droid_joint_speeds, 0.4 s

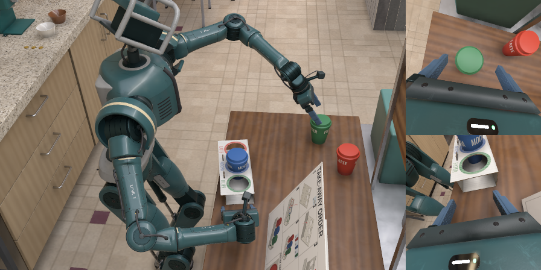R joints 20 48 -33 89 -70 81 -90, 378 -188 41, -21 83 -52, 97 24 -2, 85. L joints 94 42 -109 85 -112 51 56, 635 246 145, 54 0 -84, 2 -100 1, 110. Torso joints 413. Base. Camera 521 -1232 1250, -17 75 -64, 98 18 -6

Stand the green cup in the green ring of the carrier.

[0.00, 0.00, 0.00, 0.00, 0.00, 0.00, 0.00, 0.23, -0.08, -0.10, -0.10, -0.24, 0.05, -0.18, -0.07, 0.04, -0.001, 0.000, 0.000, 0.000]
